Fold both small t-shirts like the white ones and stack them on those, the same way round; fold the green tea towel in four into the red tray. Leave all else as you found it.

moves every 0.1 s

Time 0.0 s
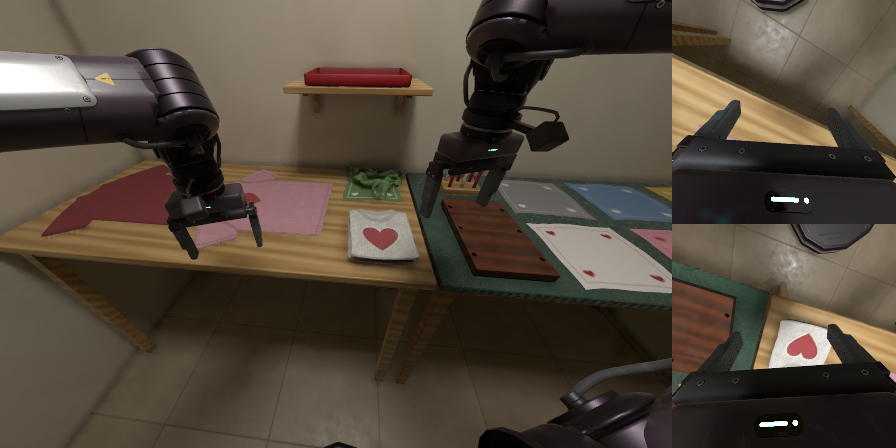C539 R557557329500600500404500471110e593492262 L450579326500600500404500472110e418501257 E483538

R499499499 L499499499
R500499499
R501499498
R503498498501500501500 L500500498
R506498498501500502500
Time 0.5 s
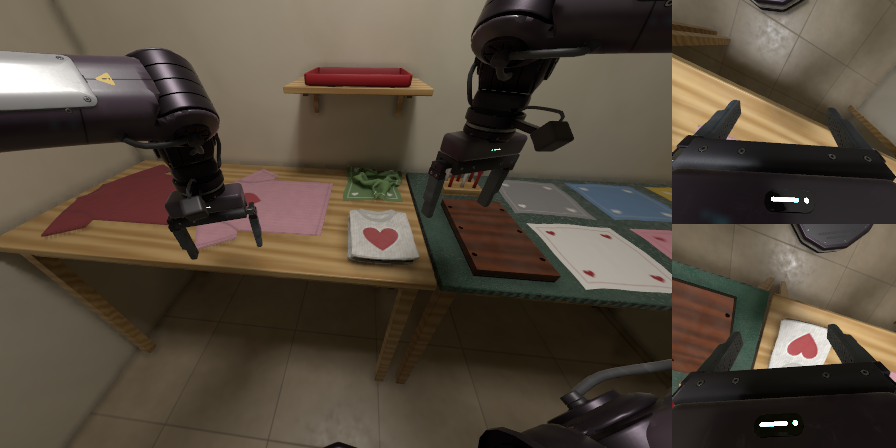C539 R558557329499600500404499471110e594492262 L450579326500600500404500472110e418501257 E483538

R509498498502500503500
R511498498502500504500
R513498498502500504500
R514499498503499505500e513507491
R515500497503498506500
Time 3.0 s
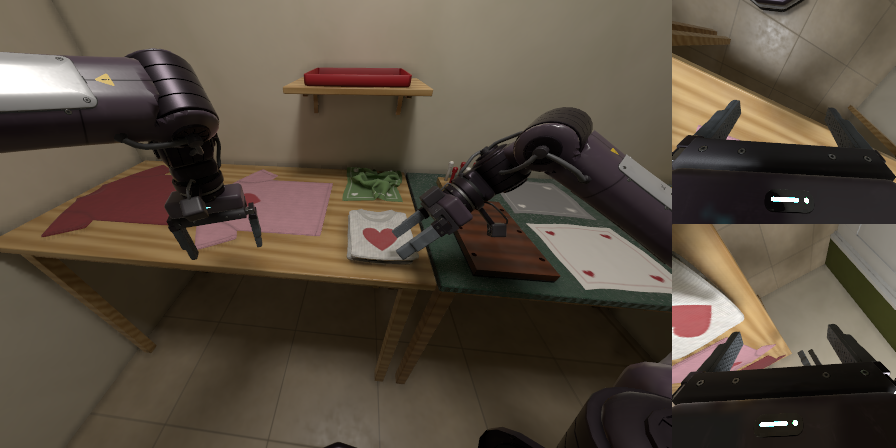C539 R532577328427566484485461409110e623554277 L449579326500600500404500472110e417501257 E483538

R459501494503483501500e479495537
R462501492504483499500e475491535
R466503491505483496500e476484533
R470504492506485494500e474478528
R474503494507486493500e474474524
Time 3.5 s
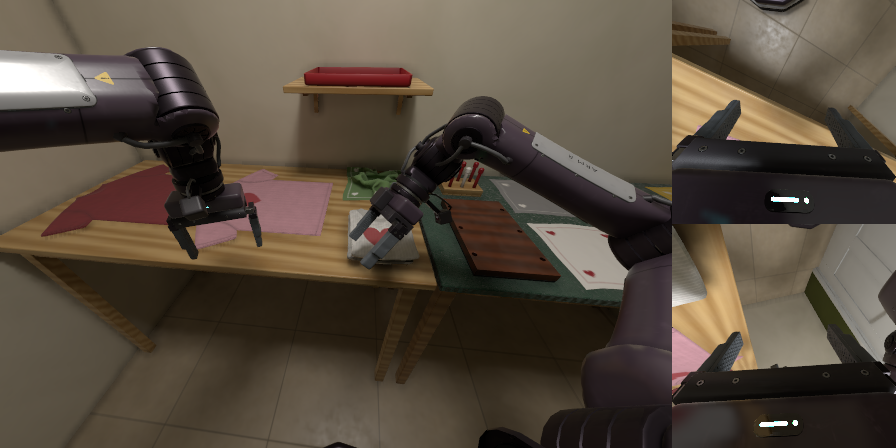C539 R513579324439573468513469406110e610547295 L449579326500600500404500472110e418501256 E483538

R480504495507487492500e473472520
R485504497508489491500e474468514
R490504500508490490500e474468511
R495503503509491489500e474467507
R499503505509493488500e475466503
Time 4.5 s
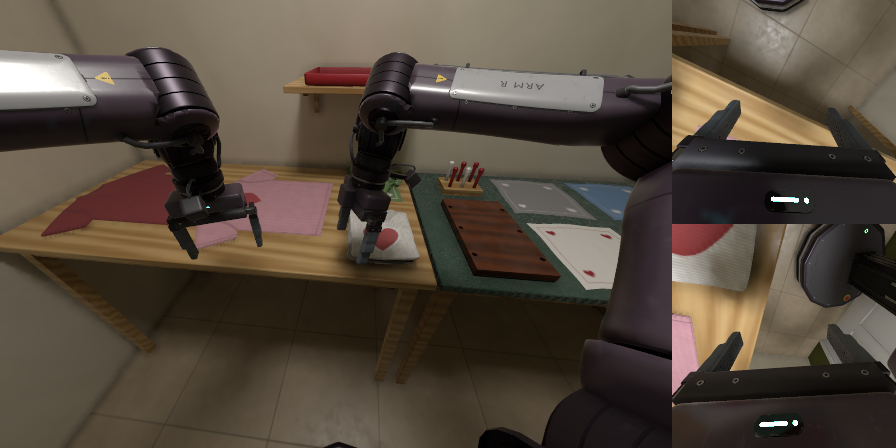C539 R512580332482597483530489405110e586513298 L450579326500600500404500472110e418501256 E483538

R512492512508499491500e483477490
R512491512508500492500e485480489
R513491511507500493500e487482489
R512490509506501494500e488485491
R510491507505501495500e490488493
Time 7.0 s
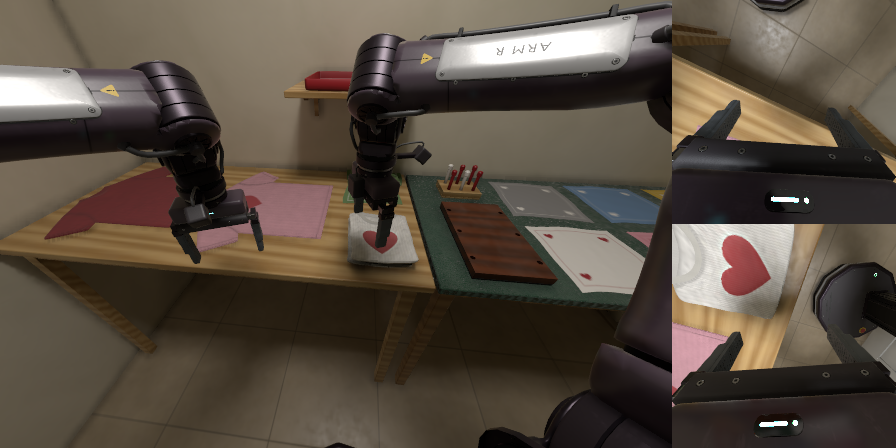C539 R521577340500600500528500404110e578500290 L450583326500600500404500472110e417503257 E483539

R500500499e501492507 L500501499e497493506
Re501491507 Le496492506
Re501490507 Le496491506
Re501490508 Le496491506
Re501489508 Le496490507
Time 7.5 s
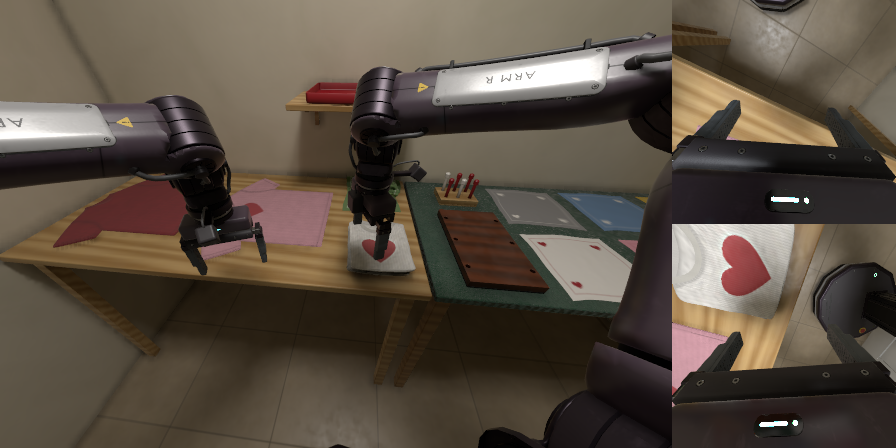C539 R521586340500600500528500404110e580503293 L450592326500600500404500472110e414507260 E483538

Re500488508 Le497490507
Re500488508 Le497490507
Re500488508 Le497490507
Re499488508 Le498490507
Re499489508 Le498490507
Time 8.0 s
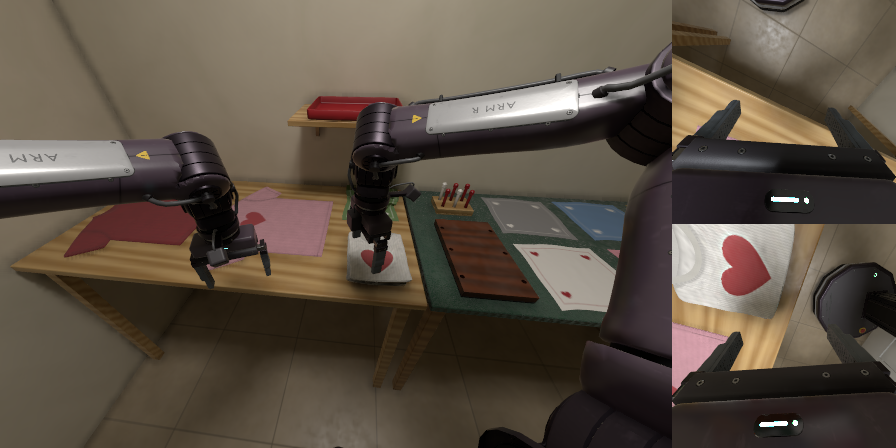C539 R521597340500600499528499404110e581507297 L450603326500600500404500472110e412512263 E483538

Re498489508 Le499490507
Re498489508 Le499491507
Re498489508 Le499491507
Re497489508 Le499491507
Re497489508 L500499498e500491507
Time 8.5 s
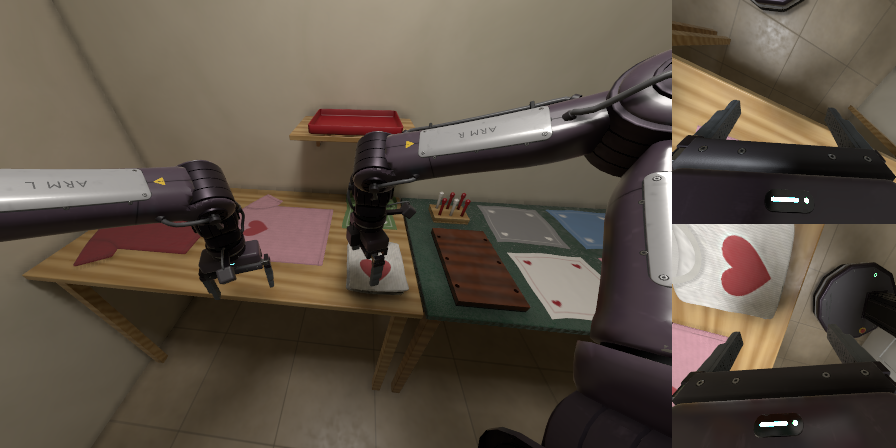C539 R521608339500600499528499404110e580512301 L450614325500600500404500472110e411517266 E483538

Re496489508 Le500491507
Re496489507 Le501491507
R500499499e496489507 Le501492507
Re496490507 Le501492507
Re496492506 Le501493506
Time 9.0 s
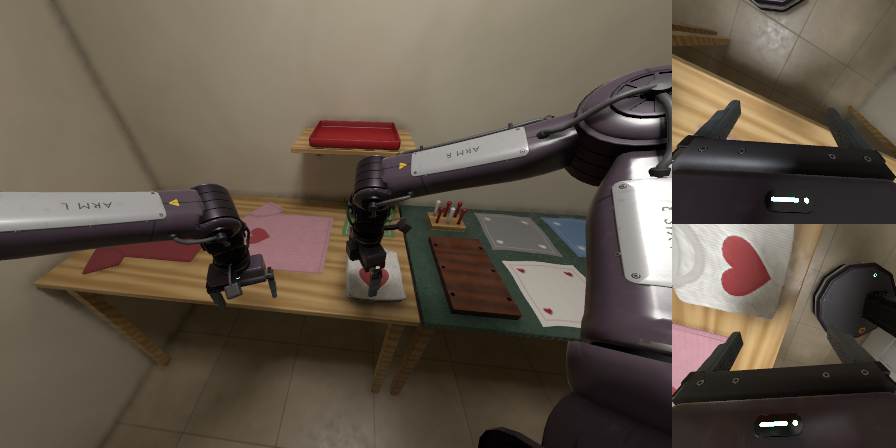C539 R521619339500600500528499404110e579516304 L450624325500600500404500472110e411522269 E483538

Re496494505 Le501496505
Re497496504 L499498499e501497504
Le501498503
R500498499
R500498499
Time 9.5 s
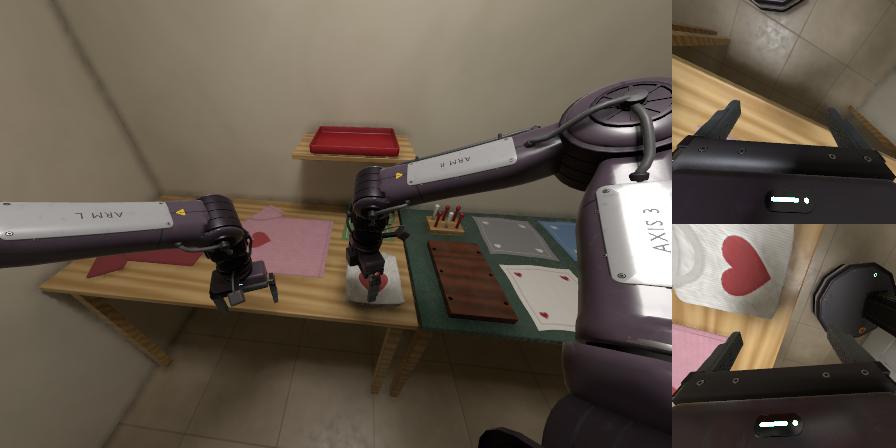C539 R521623339500600499528499404110e579518305 L450629325500600500404500472110e411524270 E483538

hold
hold
B501501499
B505505496
B511511491
B518518486
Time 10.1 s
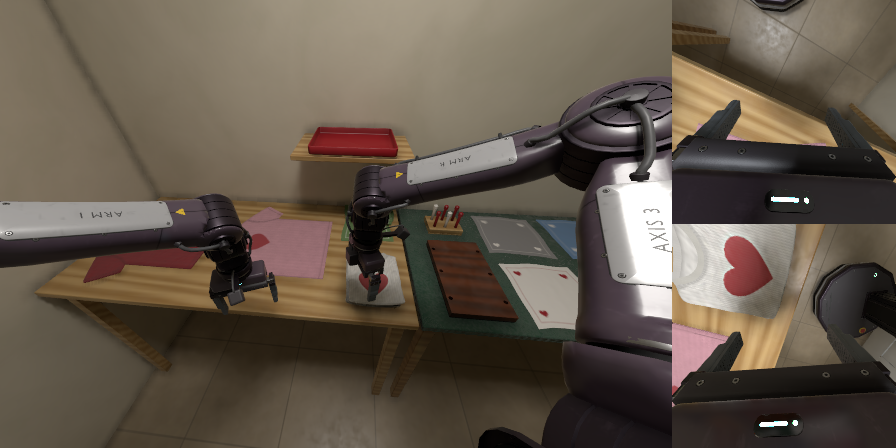C538 R521623340500600500528500404110e578518306 L449628326500600500404500472110e411524270 E483538

B525524481
B531530477
B535534473
B539538470
B543541467
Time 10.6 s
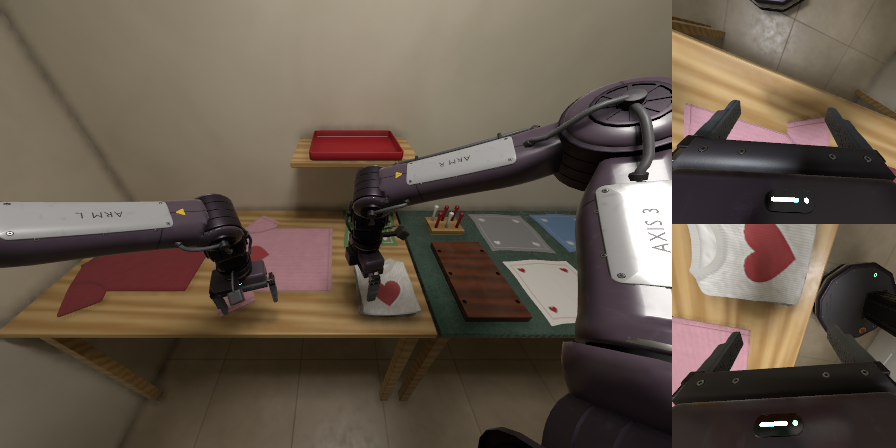C539 R521623340500600500528500404110e580518305 L449629326500600500404500472110e413524268 E483538

B546543465
B548545463
B549546463
B548546463
B547545464
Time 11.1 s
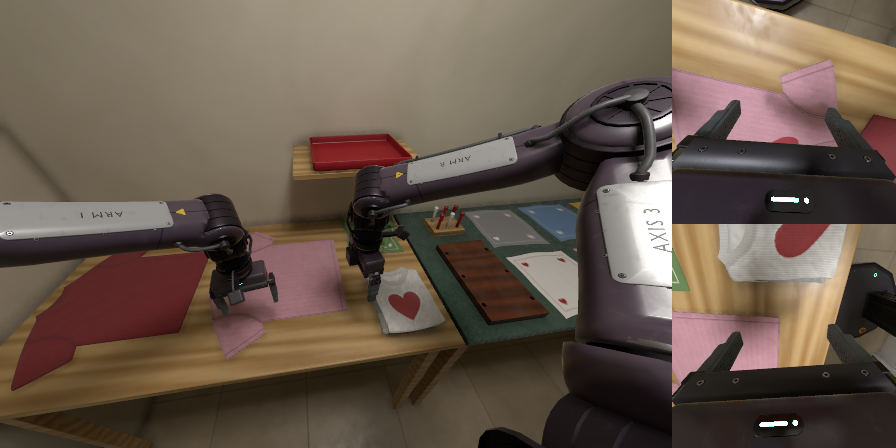C539 R521623339500600499528499404110e581518304 L450629325500600500404500472110e414524267 E483538

B545542466
B542539468
B537536471
B532532474
B527526479
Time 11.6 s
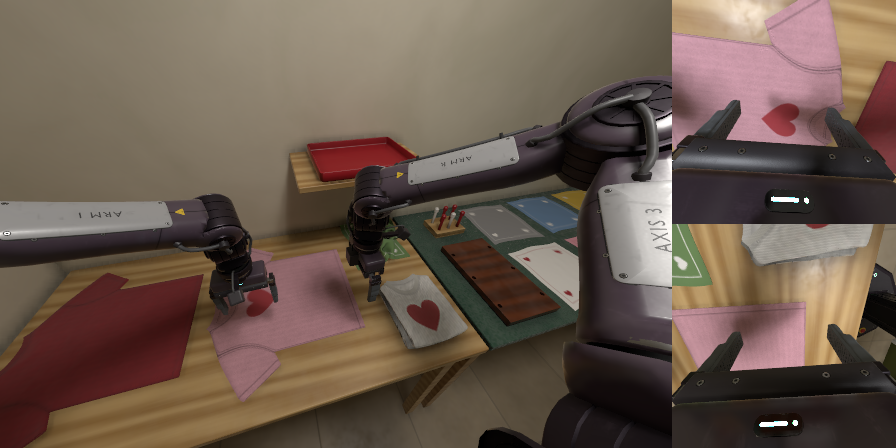C539 R522623339500600499528499404110e581518304 L450629325500600500404500472110e413524268 E483538

B522521484
B515515488
L502499499 B508508493
hold
hold
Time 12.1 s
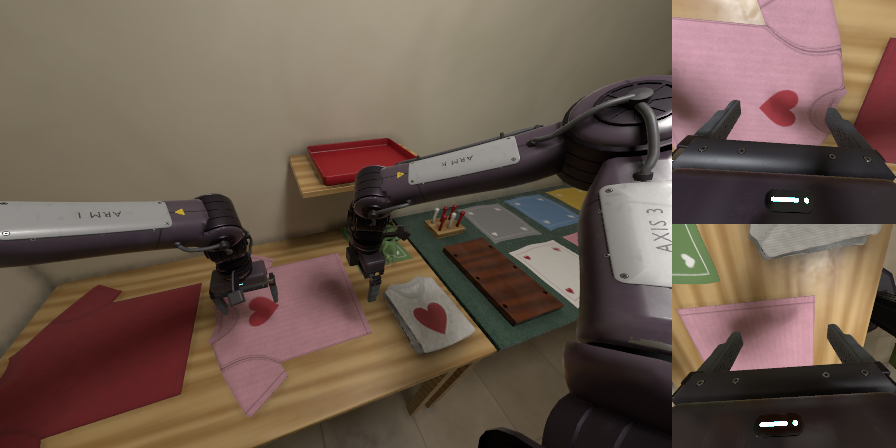C539 R522623339500600500528499404110e580518304 L450629325500600500404500472110e412524269 E483538

hold
hold
hold
hold
hold
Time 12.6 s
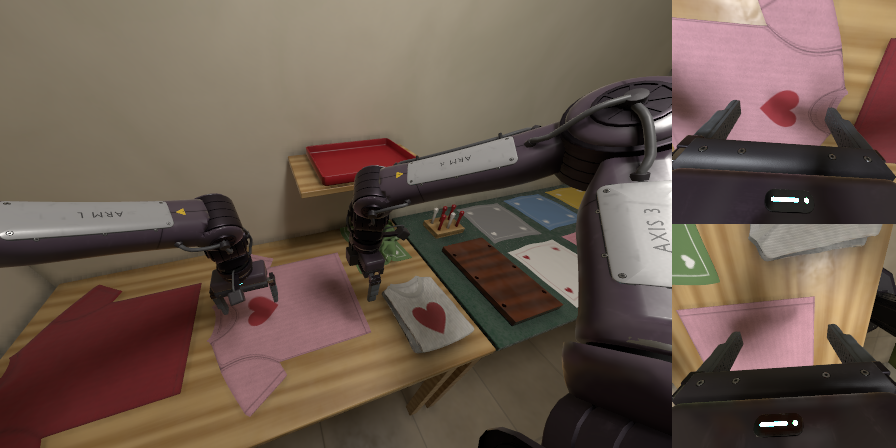C539 R521623339500600499528499404110e579518305 L450629325500600500404500472110e411524270 E483538

hold
hold
hold
E505502
E525510
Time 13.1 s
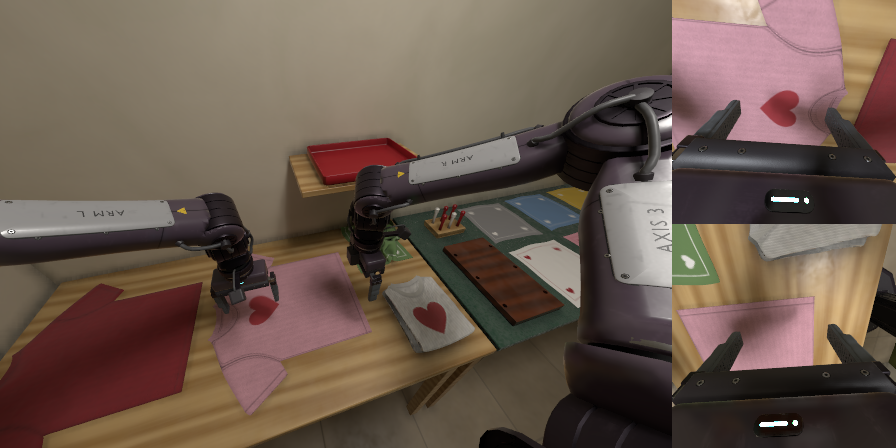C539 R523623339500600500527500404110e580518304 L451628326500600500404500473110e412524271 E484539

E549519
E564525
E558523
hold
hold
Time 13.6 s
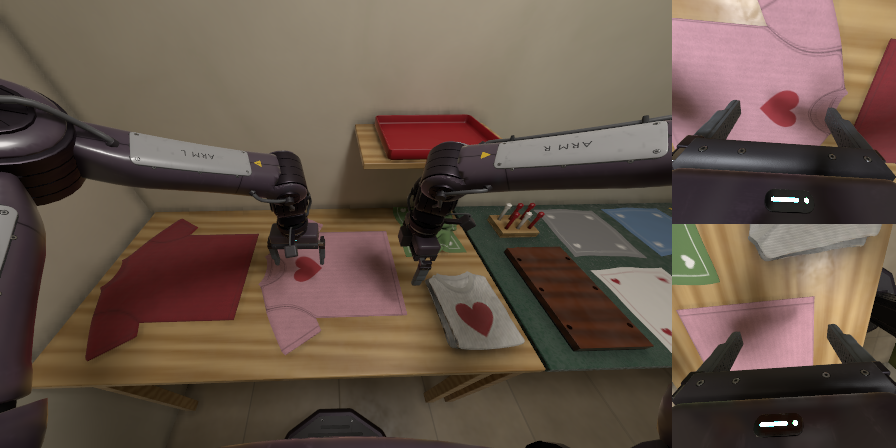C545 R551620332500600500502500400110e598515283 L479626337500600500400500499110e427521294 E499545

hold
hold
hold
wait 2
R499499499500500500497 L497500499500504500497
R499500499e501506503 L494500498500508500491e496504501
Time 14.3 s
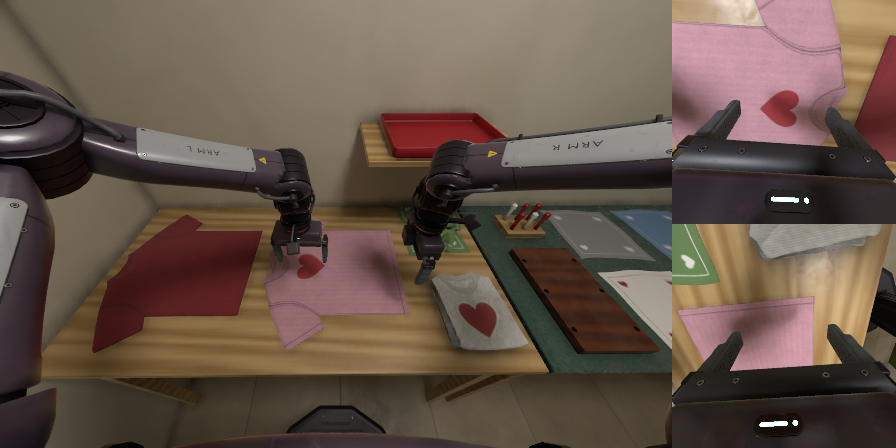C545 R553620331500600499500499400110e599515281 L480626338500600500400500505110e428521296 E500545

Re502509504 L491500498500512500500e491507501
R500501500 L489500498500515500485e489508500
R499502500500500500488e501508504 L488500498500516500500e489509500
R499502499500500500482e502510505 L488502498500516500487e490509500
R500503499e501510505 L489503498500516500500
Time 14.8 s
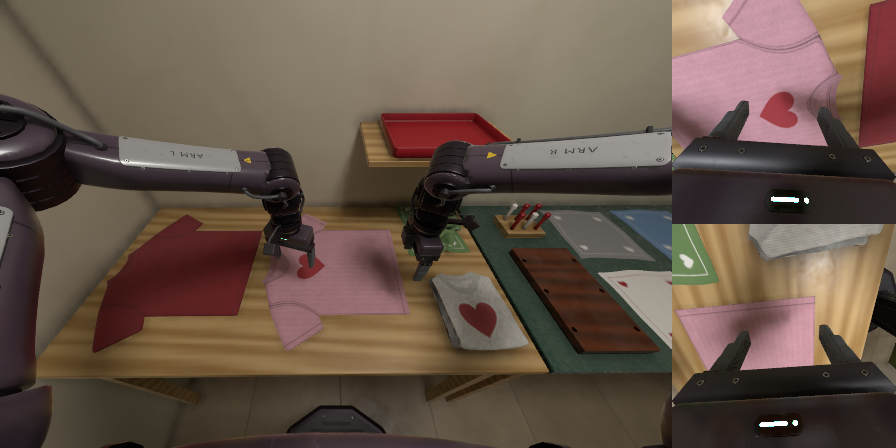C545 R553621331500600499500499400089e601519283 L474627337500600500406500533089e422525295 E500545

R499505500501500500494e500509505 L489503497500517500494
R499505500e500509505 L489503497500517500500
R500505499500500500494e500510505 L489503498500516500495e493504499
R500507500e500511505 L489504497500516500500e492506499
R499508500500500500494e499510505 L489505497500516500494e493506499
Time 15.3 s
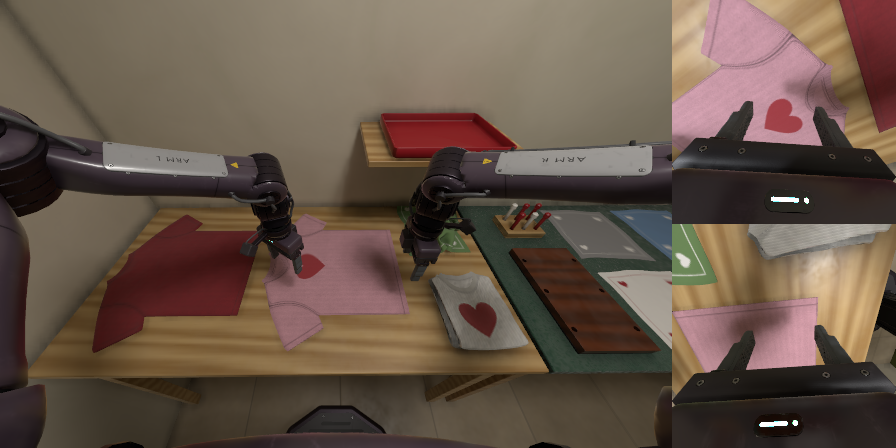C545 R553625332500600500500500400072e602524284 L469629336500600500421500561072e417525294 E500545

R499508499e498508505 L489505498501516500500e494505499
R500509499500500500494 L489506497501516500494e492507499
R500509499 L490507497500516500500e492511500
R499510500500500500494e499511505 L490508497500517500494e492512500
R499511500 L490508497500517500500e494508500
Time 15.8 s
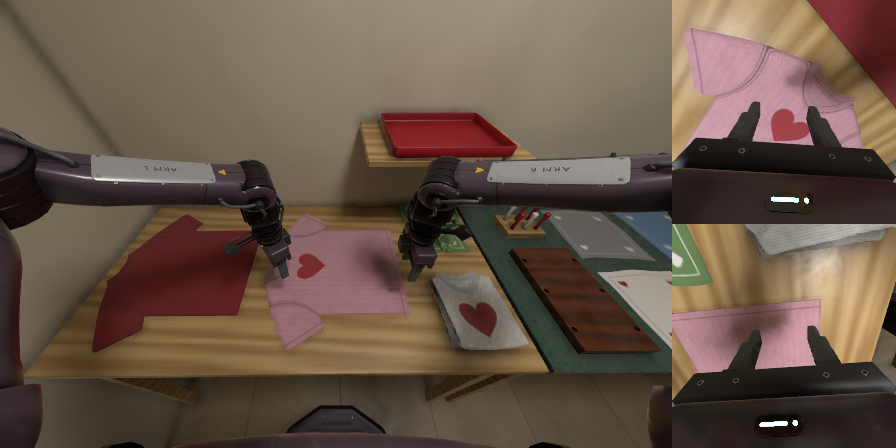C545 R553630332500600499500499400059e602528286 L463633336500600500444500583060e412529293 E500545

R500512499501500500495 L490508497500516500494e496505500
R500513499 L490509497500516500500e496507500
R500513499500500500494 L490510496500516500494e493511499
R500513500 L490510496500516500500e494509499
R500514500500500500495 L490511497500516500495e497506500
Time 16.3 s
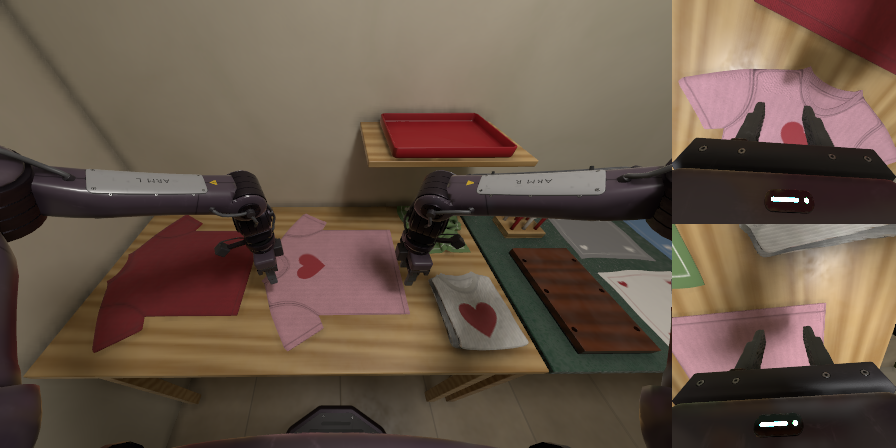C545 R553638332500600500500500400043e602532288 L457639334500600500472500596043e408533291 E500545

R500517500 L490514497501516500500e496510500
R500520499e497516506 L491517497501515500500e495515501
R500522499 L492522497500513500500e499516503
R500523499501500500497 L493524497500511500497e502513504
R500520499 L495520497500508500500e501514503
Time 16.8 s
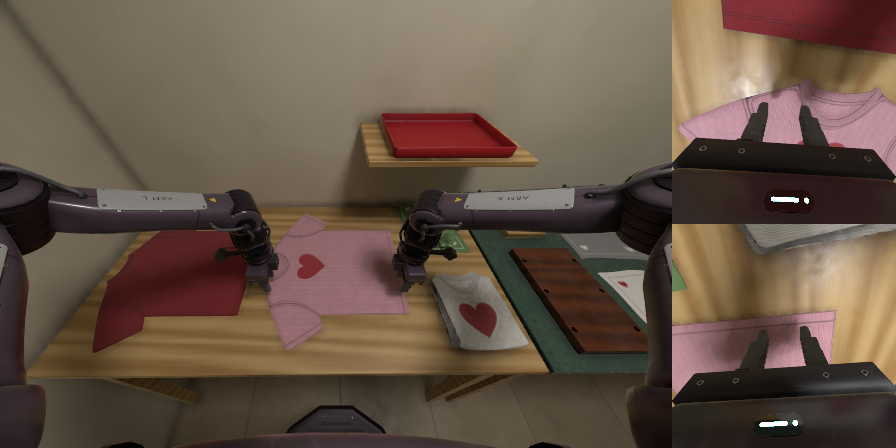C545 R553649332500600500500500400040e600539291 L453649333500600500496500600040e406539291 E500545

R500514499500500500500 L497514498500505500500e497518501
R500507498 L498507498
hold
L500499499
hold
hold
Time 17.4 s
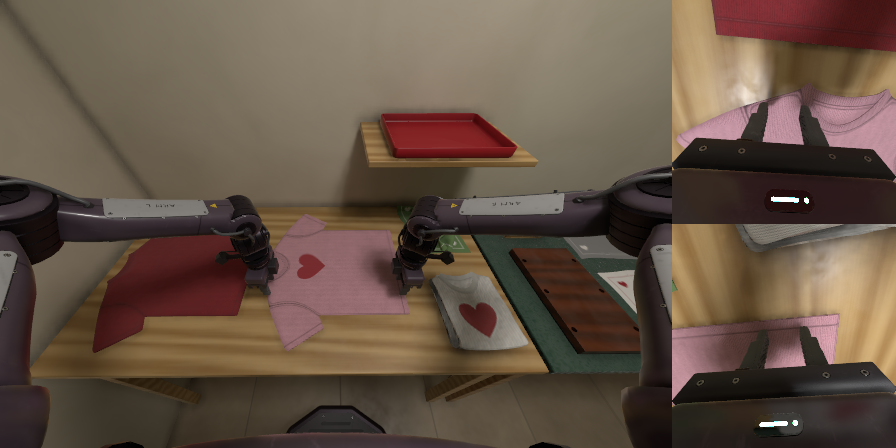C545 R553653332500600500500500400040e599541292 L452653333500600500500500600040e405544291 E500545

hold
R501499500
L500499498
R501499500
hold
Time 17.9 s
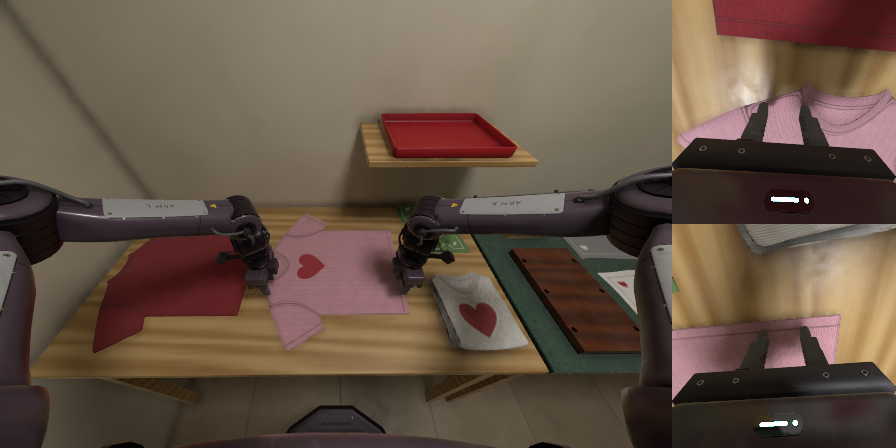C545 R553653333500600500500500400040e599541292 L452653333500600500500500600040e405544291 E500545

hold
L500499499
R499502499 L501502499
R500507498e499510502 L503507498
R500510498e499514502 L504510498
R500510498e501513501 L504509499
